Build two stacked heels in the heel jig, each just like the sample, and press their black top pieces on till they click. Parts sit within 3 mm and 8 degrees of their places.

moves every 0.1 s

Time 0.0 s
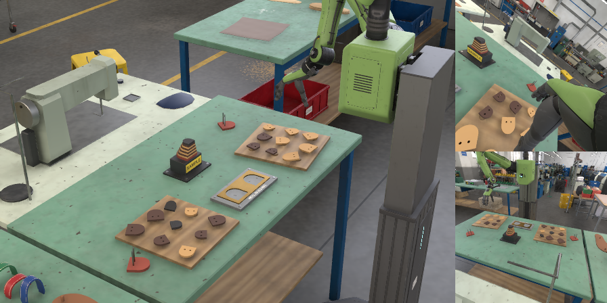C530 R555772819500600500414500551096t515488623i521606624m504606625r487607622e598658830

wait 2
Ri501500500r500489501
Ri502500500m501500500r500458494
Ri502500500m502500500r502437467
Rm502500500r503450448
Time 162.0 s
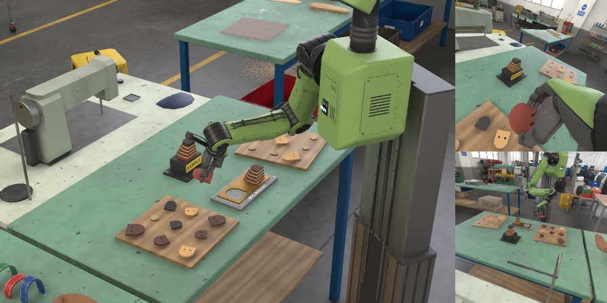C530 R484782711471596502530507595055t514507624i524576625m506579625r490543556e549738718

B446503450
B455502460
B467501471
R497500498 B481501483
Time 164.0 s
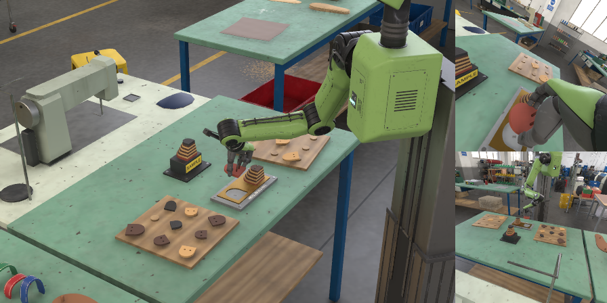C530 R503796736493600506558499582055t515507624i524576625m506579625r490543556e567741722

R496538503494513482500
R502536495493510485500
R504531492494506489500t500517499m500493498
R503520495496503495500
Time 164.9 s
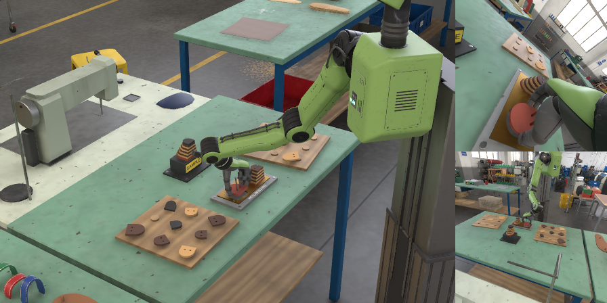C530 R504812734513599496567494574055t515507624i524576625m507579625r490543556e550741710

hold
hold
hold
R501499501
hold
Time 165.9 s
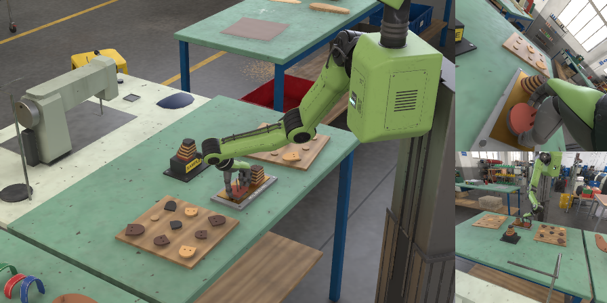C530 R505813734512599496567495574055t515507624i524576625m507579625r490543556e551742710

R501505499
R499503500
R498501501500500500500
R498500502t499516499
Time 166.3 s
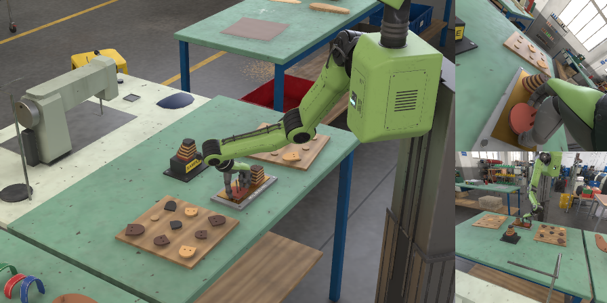C530 R505814734511599495567496574055t514507624i524576625m507579625r490543556e551742710

R498500502
R498500501500500500500
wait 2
Rt502516499
Rt502512500i499495500m500494499
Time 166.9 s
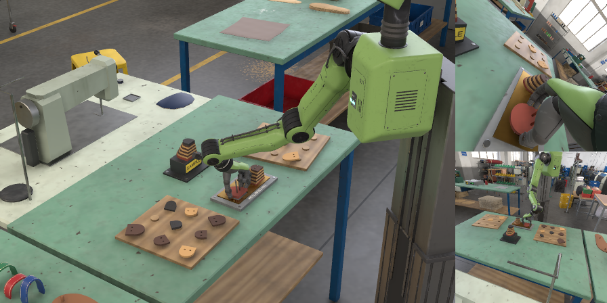C530 R504815734511599495567496574055t513507624i524576625m507579625r490543556e550741710

R501500499t500504500i500498500m500498500
Rt500499500i500501500m500501500
Rt499498500i500502500m500502500
Rt499497500i500503500m500503500
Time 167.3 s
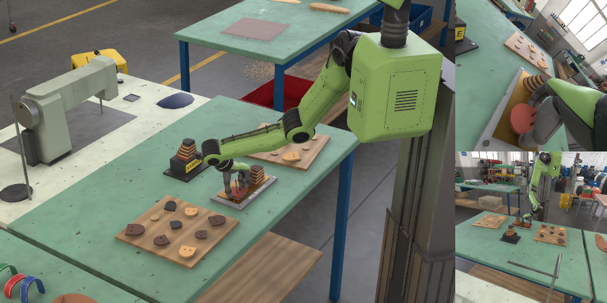C530 R504815734511599495567496574059t513506624i524578625m507581625r490543556e550741710

Rt500496500i500504500m500504500
Rt501497500i500509500m500506500r500498504
Rt502498500r500499505
Rt502499500r500499505
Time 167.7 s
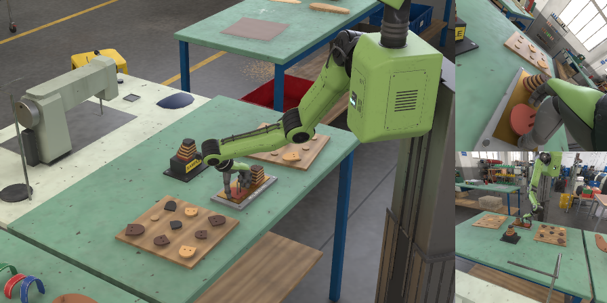C530 R504815734511599495567496574069t514502624i524586626m507587625r490541559e550741710

Rt502499500r500499506
Rt501500500
Rt501501500
Rr500500501
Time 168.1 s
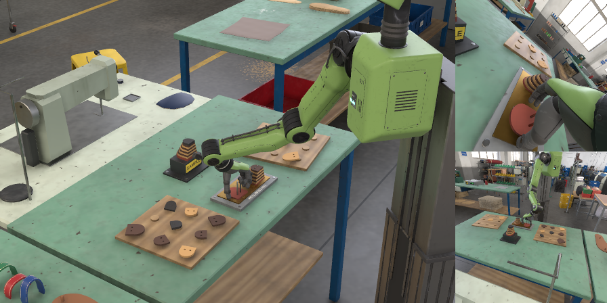C530 R504815734511599495567496574071t515502624i524587626m507587625r490540565e550741710

R501497500t500498500i500503500m500503500r500500501
R501484500502499500500t500497500
R500470500503498501500t500499500
R501468500505497506500t500503500
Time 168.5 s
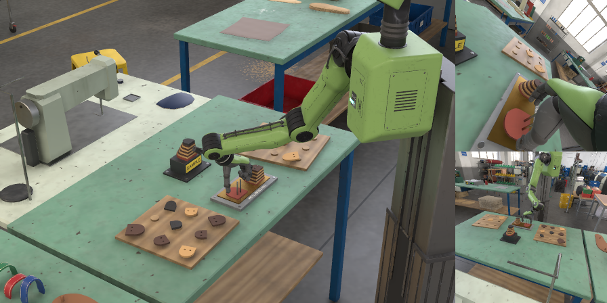C530 R504806734509600499565495576075t515500624i524590626m507590625r490540566e553742712

R502472499506494512500t500503500
R504471499505489514500
R503469500504487513500
R502480499502491507500
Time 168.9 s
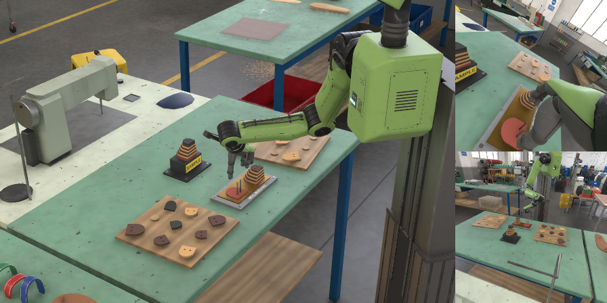C530 R505794734490599506554501584073t515502624i524590626m507590625r490540566e567742721

R500493499
R499500499500499500500
hold
R500500500
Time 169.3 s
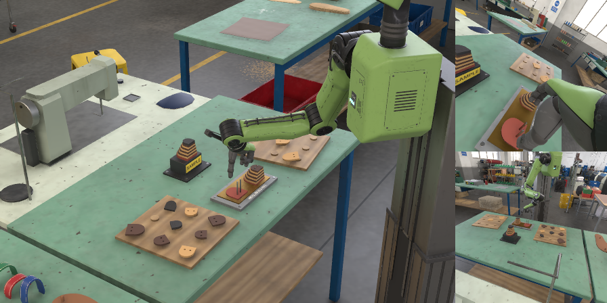C530 R504793734489599506552501585073t515502624i524590626m507590625r490540566e569741722

B499500499
B491500492
B476500479
B461501471
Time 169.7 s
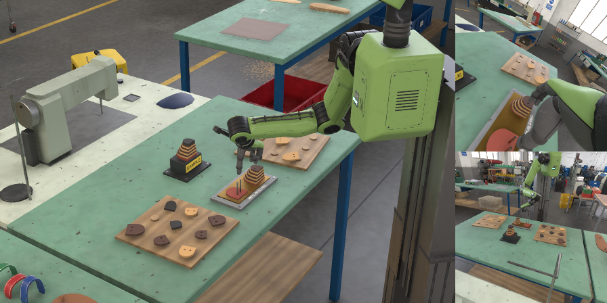C530 R515794741491599506557500582073t515502624i524590626m507590625r490540566e577741725

R507498502 B451501468
B449500465
B453500467
B464499473
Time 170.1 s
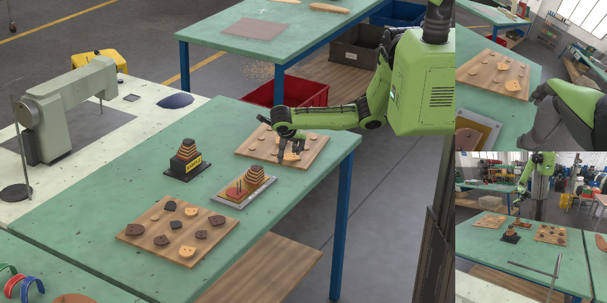C530 R552793755490599507567501574073t515502624i524590626m507590625r490540566e608741731

B480499486
R495501499
hold
hold
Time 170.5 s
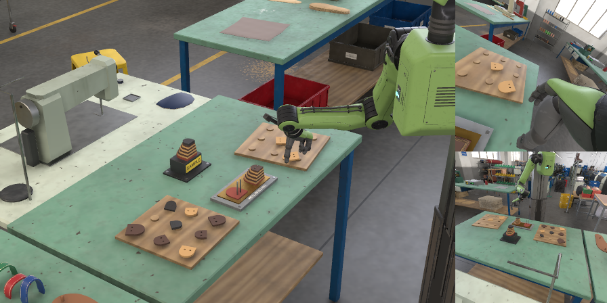C530 R554793755491599507567501574073t515502624i524590626m507590625r490540566e615741731

hold
hold
hold
hold
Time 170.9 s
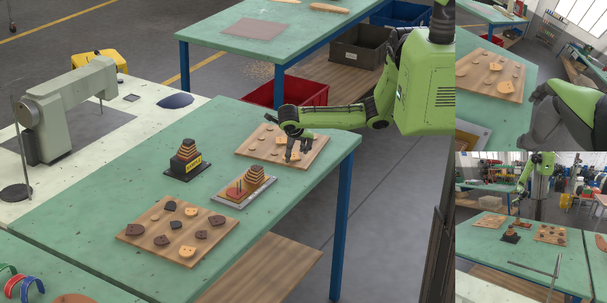C530 R555793756491599507568501574073t515502624i524590626m507590625r490540566e615741732

hold
R499500500
hold
R500501504500498499500 B500500500
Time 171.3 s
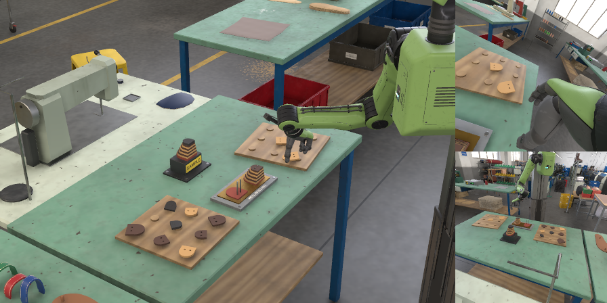C530 R555793756491599507567501574073t515502624i524590626m507590625r490540566e615741732

R496505511499494498500
R492510523499489496500
R489513537498484493500
R490515546498480491500
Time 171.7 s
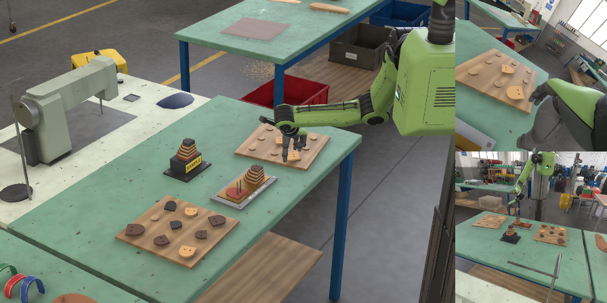C530 R551798768498600504552498585073t515502624i524590626m507590625r490540566e613739735

R495516549498479490500
R503517549498479489500
R509518547498479488500
R510515539498482490500
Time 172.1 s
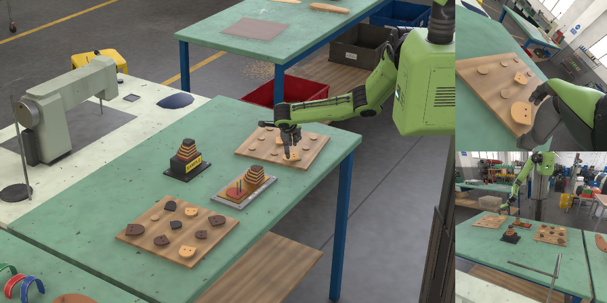C530 R553806789515599501523495597073t515502624i524590626m507590625r490540566e608735740

R509512526499488494500
R505507515499494497500
hold
hold
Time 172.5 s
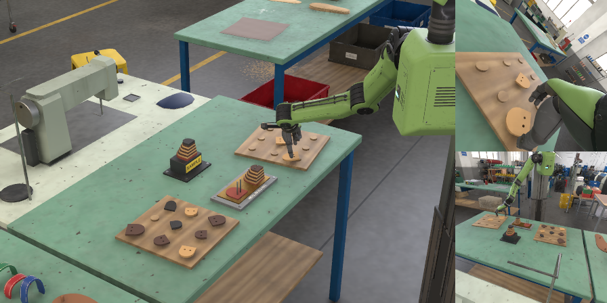C530 R555808794519598501515496599073t515502624i524590626m507590625r490540566e606733741

hold
hold
R502509500499500501500
R502518500498499502500
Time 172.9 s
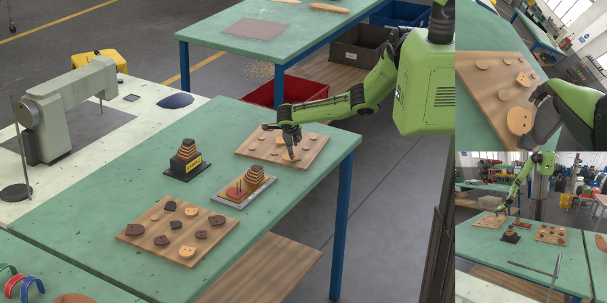C530 R556811794518598500515497599073t515502624i524590626m507590625r490540566e606734741

R501518499498499503500
R500513500499499503500
R500507500
R500502500500500501500
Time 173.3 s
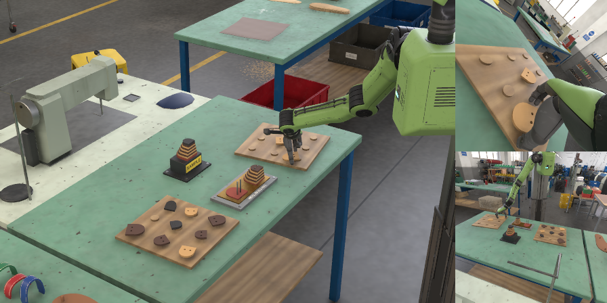C530 R556816794515599499514499599073t515502624i524590626m507590625r490540566e605734739

hold
hold
Ri500501500
hold
R499501500
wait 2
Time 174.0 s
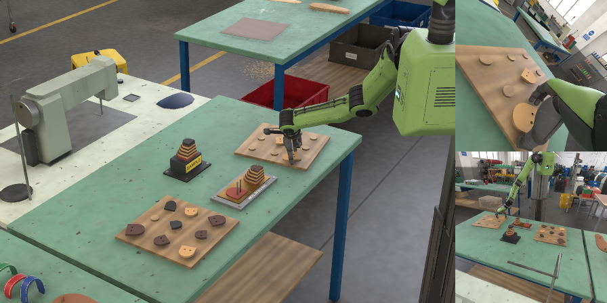C530 R555816794514599499514499599073t515502624i523591626m507590625r490540566e605734739

hold
Rt500506500i500496500m499495500
hold
Rt500506500i500495500m500495500
Rt500505500i500495500m500495500
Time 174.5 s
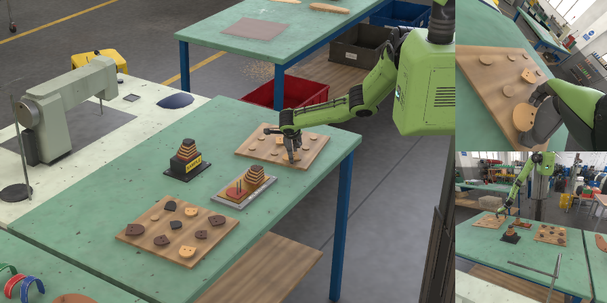C530 R555816794514599499514499599063t515508624i523588625m506585625r490540566e605734739

R500501499t500505500i500495500m500495500
Rt500505500i500495500m500495500
Rt500499500i500495500m500501500
Ri500495500m500501500
Ri500495500
Ri500495500
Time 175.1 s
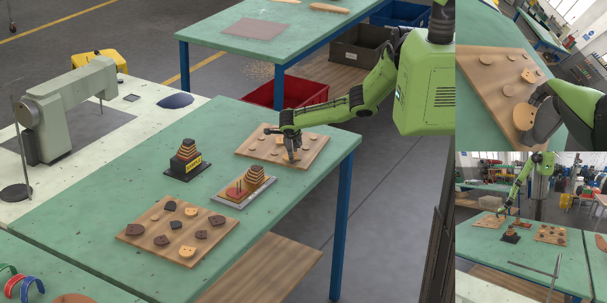C530 R556816794514599499514499599059t515509624i523582625m506583625r490540566e605734739

Ri500495500
Ri500495500
Ri500495500
Ri500495500
hold
Ri500495500
Rt500507500i500497500m500497500
Rt501520498i500492499m500491498r500500497
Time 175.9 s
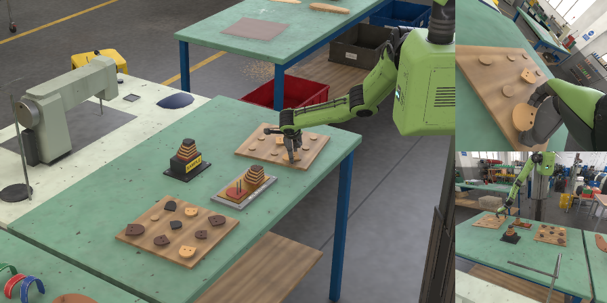C530 R556816794514599499514499599055t515510624i523578626m506582625r490540566e605734739

Rt502531495i499486498m500486497
Rt502532494i499484497m500486497r500500497
R499499499t502532493i499481496m499484496r500500497
R499494499501500500500r500500497
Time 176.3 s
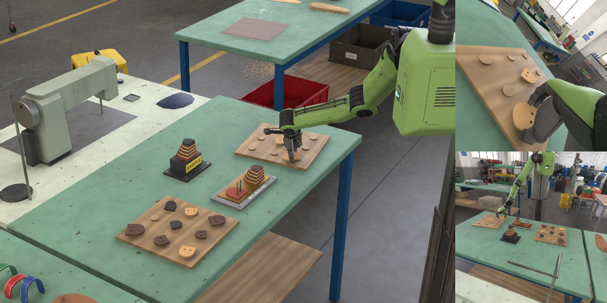C530 R556815794515599499514498599052t515513624i524578625m506581625r490540562e605735739

R496484496502504500500r500500497
R492474491503513502500r500501497
R488471485504521504500
R485474481503526506500r500501497
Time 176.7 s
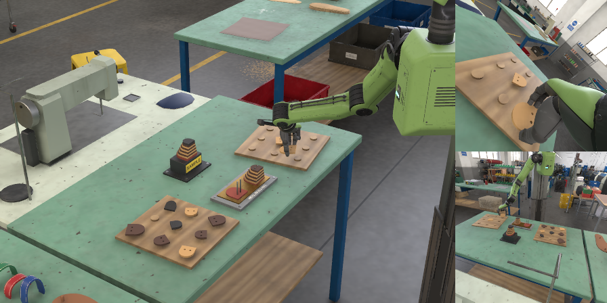C530 R552805789510599501536495593052t515513625i524578625m506581625r490541558e605734740

R484479478502528506500
R485482475502529505500
R488484471502529504500m500485497r500501499
R490485468502529502500
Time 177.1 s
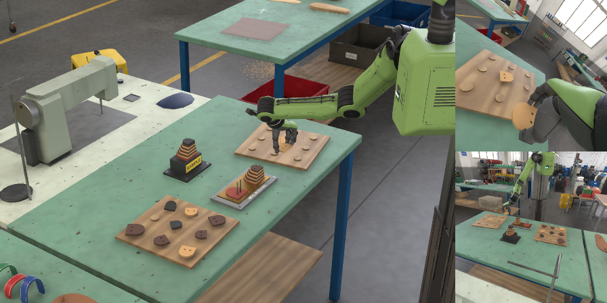C530 R545797778503600502572496569052t515513625i524578625m506581625r490542556e595734736

R492487471502525501500
R494489478502518500500
R497493487501510499500
R499497495
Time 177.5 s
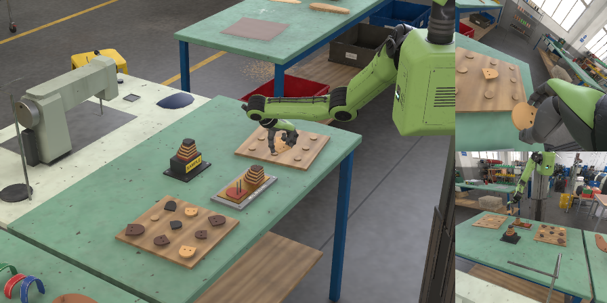C530 R543793770504600504586494550052t515513625i524578625m506581625r490542556e588734731

R500500500500501500500
hold
hold
B500500504
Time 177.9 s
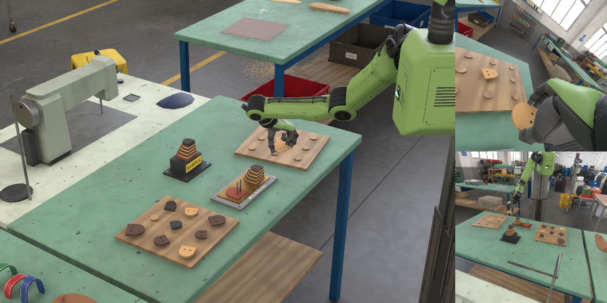C530 R543793770504600504586495550052t515513625i524578625m506581625r490542556e588734731

B502500517
B504500535
R498499498 B506500550
B507500560
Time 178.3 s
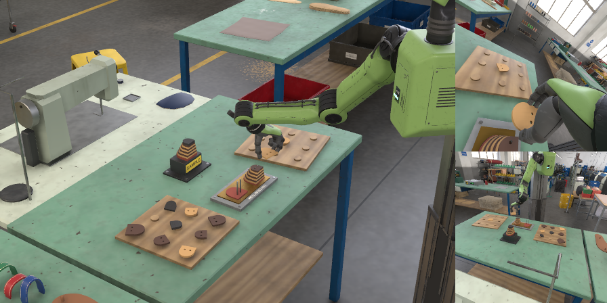C530 R528793758503600504580495560052t515513625i524578625m506581625r490542556e579734726

B507500565
B507500564
B506500556
R501500500 B505500543
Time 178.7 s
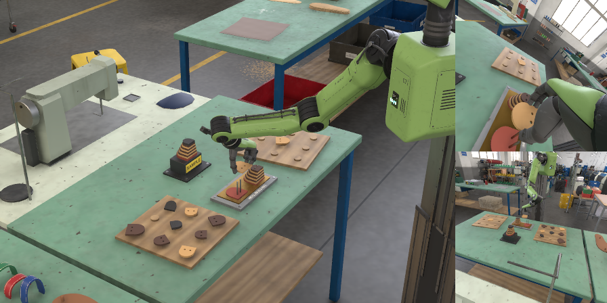C530 R506793735503600505568495573052t515513625i524578625m506581625r490542556e562734713

B503500527
R501500501
R501500502t503533492i498482496r500501500
hold
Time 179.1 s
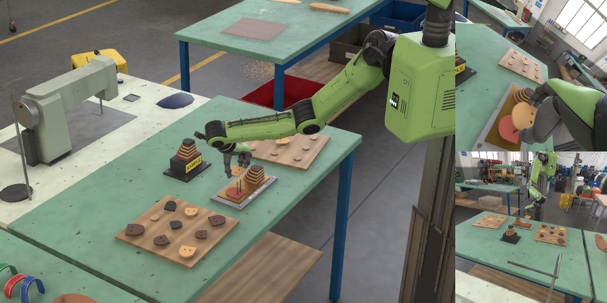C530 R503793732502600505566494575052t516513625i524578625m506581625r490543556e558734709

hold
hold
hold
R501508501500501500500
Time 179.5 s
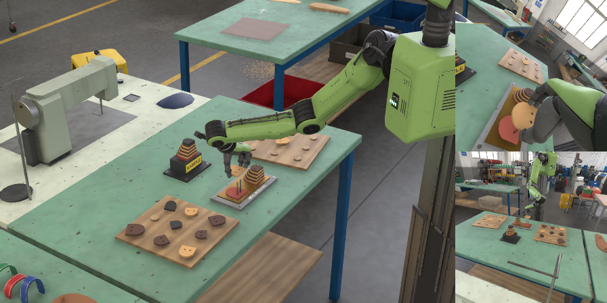C530 R503794732502600505566495575051t516513624i524578625m506580625r490543556e558734709

R503516502499502500500
R502517502499502501500
R501513501
R501508500
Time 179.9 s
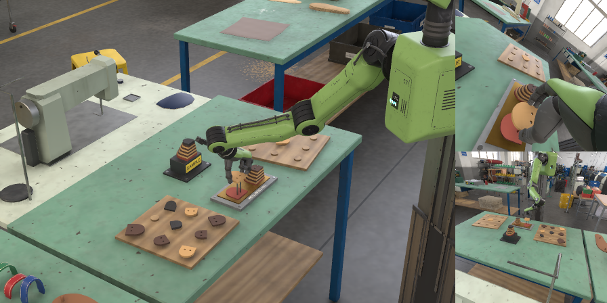C530 R504800733502600504568496573051t516513624i524578625m506580625r490543556e557734708

hold
hold
hold
R501501500
R500502500
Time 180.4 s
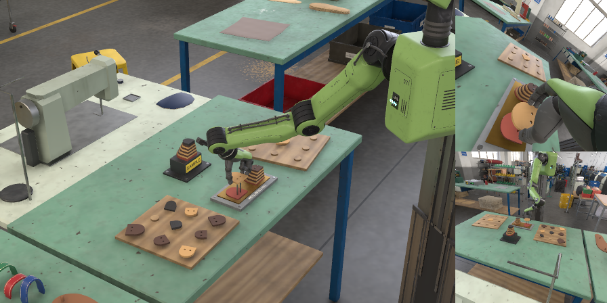C530 R504801733502600504568496574051t516513624i524578625m506580625r490543556e557734708

R500503500
R500503500
R500504500499500500500
R500503500
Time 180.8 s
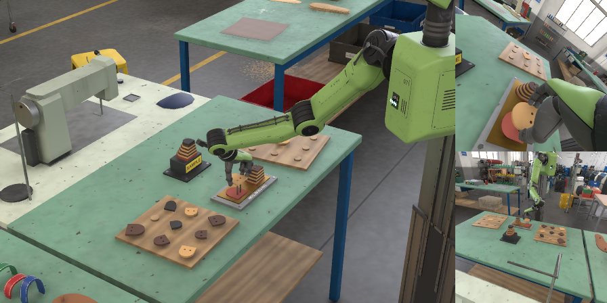C530 R504802733502600503568496574051t516513624i524578625m506580625r490543556e557734707

R500502499
hold
hold
hold
hold
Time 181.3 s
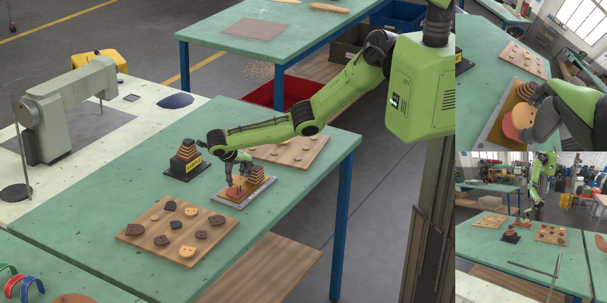C530 R504803732502600503568496574051t516513624i524578625m506580625r490543556e556734707

R500507501
R501515501499499501500
R501519500498499502500
R500518500498500502500
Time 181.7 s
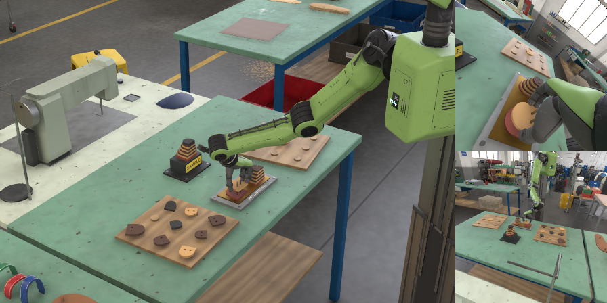C530 R504809733500600501567499574051t516513624i524578625m506580625r490543556e556734705

R500517500498500502500
R501515500
R500509500499500501500
hold
